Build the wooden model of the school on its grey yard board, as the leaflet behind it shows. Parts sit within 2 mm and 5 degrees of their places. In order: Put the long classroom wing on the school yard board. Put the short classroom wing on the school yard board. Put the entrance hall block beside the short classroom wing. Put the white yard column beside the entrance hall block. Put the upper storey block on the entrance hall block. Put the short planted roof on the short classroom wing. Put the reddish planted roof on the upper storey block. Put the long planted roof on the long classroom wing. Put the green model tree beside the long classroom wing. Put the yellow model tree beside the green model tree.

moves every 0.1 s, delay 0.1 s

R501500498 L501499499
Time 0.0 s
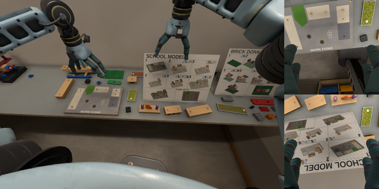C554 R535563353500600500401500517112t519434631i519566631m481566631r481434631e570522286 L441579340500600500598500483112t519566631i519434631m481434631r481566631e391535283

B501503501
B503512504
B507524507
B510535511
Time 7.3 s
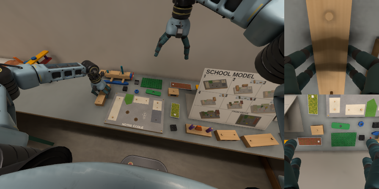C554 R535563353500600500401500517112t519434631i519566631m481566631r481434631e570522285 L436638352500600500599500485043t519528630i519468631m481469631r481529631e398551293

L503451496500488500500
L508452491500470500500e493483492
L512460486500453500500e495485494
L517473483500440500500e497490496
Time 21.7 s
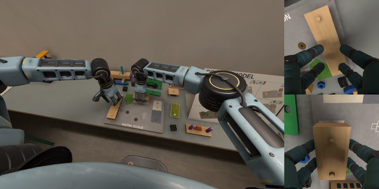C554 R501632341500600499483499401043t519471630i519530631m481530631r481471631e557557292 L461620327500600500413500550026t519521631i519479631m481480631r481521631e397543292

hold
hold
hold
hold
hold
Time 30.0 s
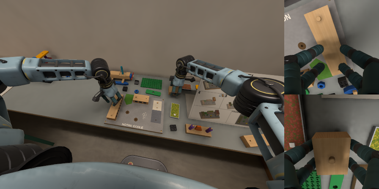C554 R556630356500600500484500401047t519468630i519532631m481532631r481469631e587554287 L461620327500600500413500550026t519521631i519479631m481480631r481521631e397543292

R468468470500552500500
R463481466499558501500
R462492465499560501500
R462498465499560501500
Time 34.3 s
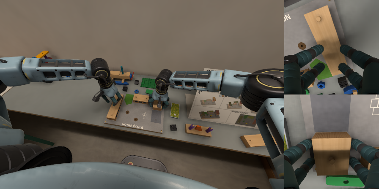C554 R527636331499600501402499518062t519460631i519539631m481539631r481461631e584551288 L461620327500600500413500550026t519521631i519479631m481480631r481521631e397543292

R501481497500498500500 L502484502
R502465488500491500500 L504468506
R503454476500480500500r500499500 L505453510
R504453457500464500500i500501500m500501500 L506441513501501500500
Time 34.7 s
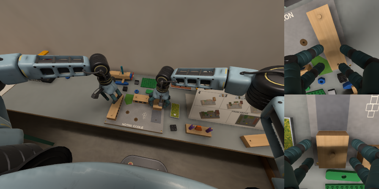C554 R527627328499600501400499510066t519459631i519541631m481541631r481459631e588546287 L462612329500600500413500550026t519521631i519479631m481480631r481521631e397540292

R506460442500450500500 L507433515
R507469432499444499500 L508429515500502500500e512475504
R507477431499446499500 L508428516e515473505
R506483442499458499500 L507430516
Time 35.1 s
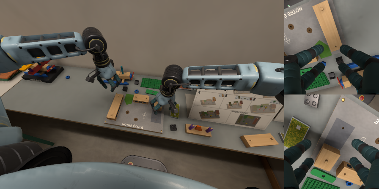C554 R529615308499600501411500454066t519459631i519541631m481541631r481459631e598539281 L464590334500600500414500551026t519521631i519479631m481480631r481521631e400533292

R504489458499472499500 L507436514500501500500
R502494475499485499500 L505450511
L504465507
L502480504
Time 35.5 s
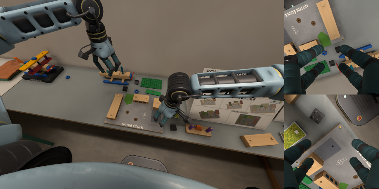C554 R530613298500600501425501434066t519459631i519541631m481541631r481459631e601537278 L466572339500600500415500552026t519521631i519479631m481480631r481521631e404527294

hold
hold
hold
hold
hold
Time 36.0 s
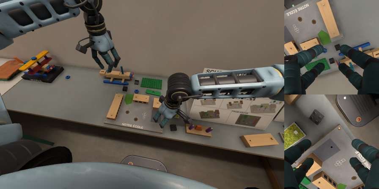C554 R530613298500600500425500433066t519459631i519541631m481541631r481459631e601537278 L466569339500600500415500552026t519521631i519479631m481480631r481521631e405526294

hold
L501499499
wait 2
L501500498 B501498498
B506494491
B513488480
B520481469
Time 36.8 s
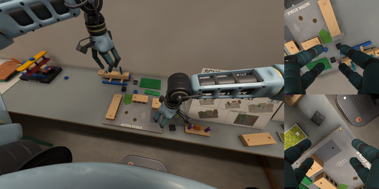C554 R531612298501600500425501433066t519459631i519541631m481541631r481459631e603537280 L467569340501600500415500552026t519521631i519479631m481480631r481521631e407526295

L505500502 B525474459
R504500500 B531467450
B535462442
B539457435
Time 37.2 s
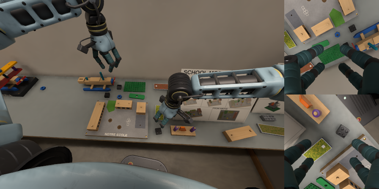C554 R531613298500600500425500433066t519459631i519541631m481541631r481459631e602537278 L467570339500600500415500552026t519521631i519479631m481480631r481521631e406526294

B542453429
B545450424
B547448421
B548447419
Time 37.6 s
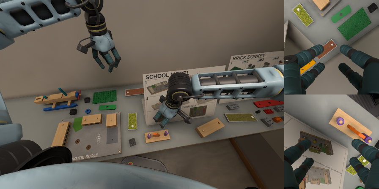C554 R531612297500600500425500434066t519459631i519541631m481541631r481459631e602537278 L466570339500600500415500552026t519521631i519479631m481480631r481521631e406526294

B548447419
B547447421
B545449424
B542453428
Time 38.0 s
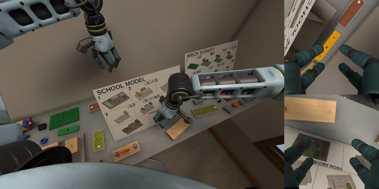C554 R530612297500600500425500434066t519459631i519541631m481541631r481459631e601537277 L466570339500600500415500552026t519521631i519479631m481480631r481521631e405526293

B539457433
B536461441
B532467449
B526473458
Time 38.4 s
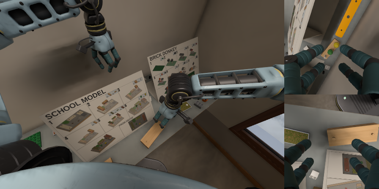C554 R530612297500600500425500433066t519459631i519541631m481541631r481459631e600537278 L466569339500600500415500552026t519521631i519479631m481480631r481521631e404526293

B520479467
B514486478
B507493488
hold
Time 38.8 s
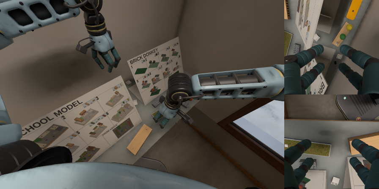C554 R530613297500600500425500433066t519459631i519541631m481541631r481459631e600537278 L466569339500600500415500552026t519521631i519479631m481480631r481521631e404526293

hold
hold
hold
hold
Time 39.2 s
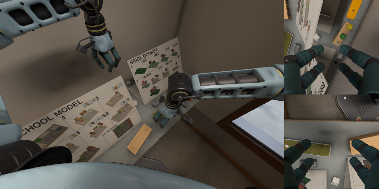C554 R530612298500600500425500433066t519459631i519541631m481541631r481459631e602537279 L466569339500600500415500552026t519521631i519479631m481480631r481521631e406526294

hold
hold
hold
L499503501
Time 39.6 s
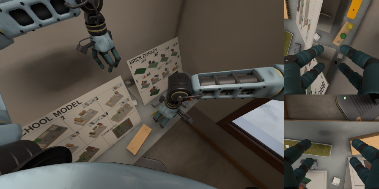C554 R530612297500600500425500433066t519459631i519541631m481541631r481459631e601537278 L466569339500600500415500552026t519521631i519479631m481480631r481521631e405526294

L499509506501500500500
L498519512502499499500
L498529518504498498500
L497537522505497497500
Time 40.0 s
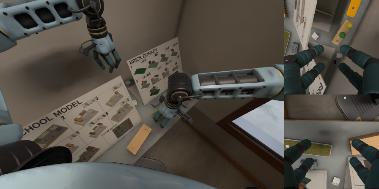C554 R530612298500600500425500433066t519459631i519541631m481541631r481459631e601537278 L466575343501600502414500551026t519521631i519479631m481480631r481521631e405528295

L497542524506497496500
L498544524507497496500
L499546523508497496500
L502548520508496496500
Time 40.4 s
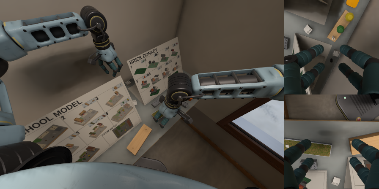C554 R530612297500600500425500433066t519459631i519541631m481541631r481459631e601537278 L465589351505600508413500548026t519521631i519479631m481480631r481521631e404534296

L504549517509496496500
L507550515508496496500e502515505
L509549514508497496500
L510547513507497496500
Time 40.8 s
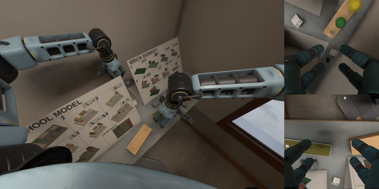C554 R530612297500600500425500433066t519459631i519541631m481541631r481459631e601537278 L467606357508598517411500545026t519521631i519479631m481480631r481521631e405539298

L509543512506498497500
L507534509505498498500
L505524506
L503513503
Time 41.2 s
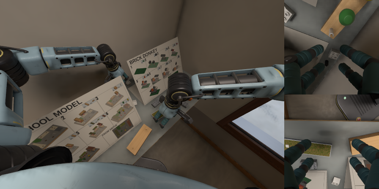C554 R530612297500600500425500433066t519459631i519541631m481541631r481459631e601537278 L469618361510597522409500543026t519521631i519479631m481480631r481521631e407544301

hold
hold
hold
hold
L500506499
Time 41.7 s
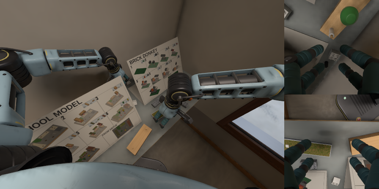C554 R530612297500600500425500433066t519459631i519541631m481541631r481459631e601537278 L469620362511597523409500542026t519521631i519479631m481480631r481521631e408544301

L500514499501500499500
L500525499
L500531499t500499500m500501500
L500531499t500495499i500506499m500507498r500494499
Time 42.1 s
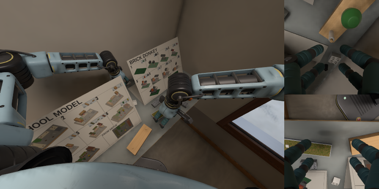C554 R530612297500600500425500433066t519459631i519541631m481541631r481459631e601537278 L469626362511597523409500542026t519521631i519479631m481480631r481521631e408547302

L500526499t500497500i500502500m500502500r500498500
L500516499t500495498i500508498m500508497r500492498
Lt500501500i500500501m500498500r500501500
Lr500501501
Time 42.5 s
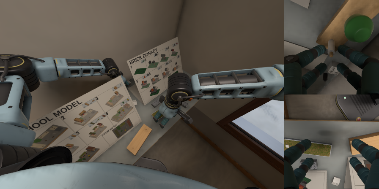C554 R530612297500600500425500433066t519459631i519541631m481541631r481459631e601537278 L469633362512596524409500542016t519517630i519484630m481485630r481516630e410550302

Lt500498501i500503501m500502501r500498501
Lm500503501
Lt500496500i500505500r500496500
Lt500495500i500505500m500504500r500495500
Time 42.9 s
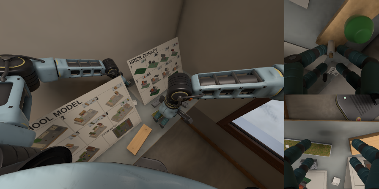C554 R530612297500600500425500433066t519459631i519541631m481541631r481459631e601537278 L469633362512596524409500542012t519515631i519486631m481486631r481515631e410550302

Lt500495500i500505500m500505500r500495500
Li500503500
Lt500501500i500500499m500504500r500495500
Lm500505500r500495500
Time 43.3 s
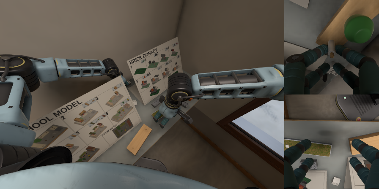C554 R530612297500600500425500433066t519459631i519541631m481541631r481459631e601537278 L469633362512596524409500542009t519512632i519487632m481490631r481510631e410550302

Li500501499
Lm500505500r500496500
Lt500493498i500509497m500507497r500493497
Lt500488495i500517492m500514492r500485492
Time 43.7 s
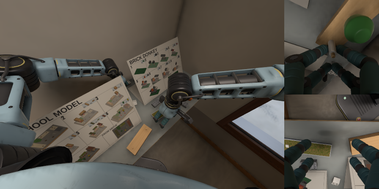C554 R530612297500600500425500433066t519459631i519541631m481541631r481459631e601537278 L469633362512596524409500542009t519513631i519488631m481494631r481507631e410550302

Lt500486494i500520491m500517490r500482490
Li500520490r500483490
Lt500487495i500520490m500517490r500482490
Li500521490m500518490
hold
Lt500487494i500522489m500518489r500481489
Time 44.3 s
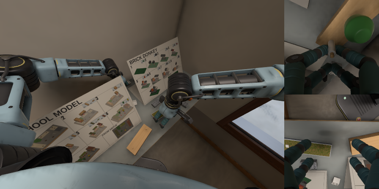C554 R530612297500600500425500433066t519459631i519541631m481541631r481459631e601537278 L469633362512596524409500542006t519511631i519489631m481495630r481505630e410550302

Lm500519489
R504500498 L501497498i500523488r500480488
R510500497 L501492498t500486494
R523500495 L500482497499502501500e498490498
R539499492 L498470496498505501500e496486497
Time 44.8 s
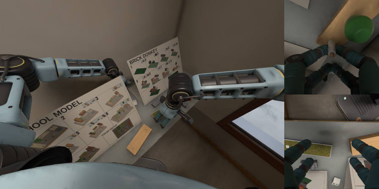C554 R532613297500600500425500433066t519459631i519541631m481541631r481459631e604537276 L469632362512596524409500542006t519511631i519489631m481495630r481505630e409549302

R554499489 L494461491496511503500
R565499487 L490455485492519505500
R569499486 L487453481490526508500
R567500486 L485452478488530509500
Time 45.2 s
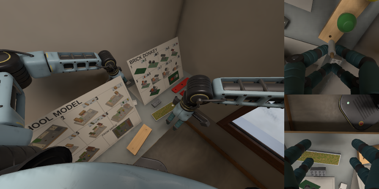C554 R549612294499600501425500433066t519459631i519541631m481541631r481459631e619539260 L467620359511598517416500555006t519511631i519489631m481495630r481505630e406543300

R557500487 L485453477489530510500
R543500490 L486452477490528510500
R527500494 L492453479492521508500
L503453482495513505500
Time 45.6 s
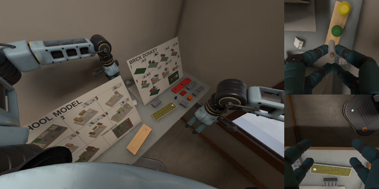C554 R567612291499600500425500433066t519459631i519541631m481541631r481459631e627543244 L462604351503600503438499579006t519511630i519489631m481495630r481505630e404538298

L515454487e511480503
R501499499 L524454493e518479507
L530455497e524477509
L532456498e527480510
